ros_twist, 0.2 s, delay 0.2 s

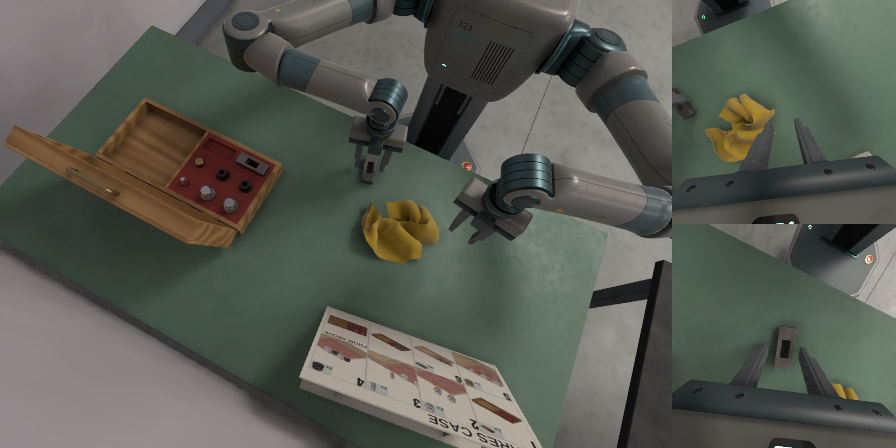R 455 -127 38, 0 0 -100, -27 96 0, 56. L 567 147 140, 0 0 -100, 18 98 0, 40. Base. Camera 940 -21 900, -32 -12 -94, -46 89 4

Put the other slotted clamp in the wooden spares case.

right_twist: {linear: {x: 0.000, y: 0.000, z: 0.000}, angular: {x: 0.00, y: 0.00, z: 0.00}}
right_gripper: {position: 0.056}
left_twist: {linear: {x: 0.000, y: 0.000, z: 0.000}, angular: {x: 0.00, y: 0.00, z: 0.00}}
left_gripper: {position: 0.040}
cmd_vel: {linear: {x: 0.000, y: 0.000}, angular: {z: 0.00}}
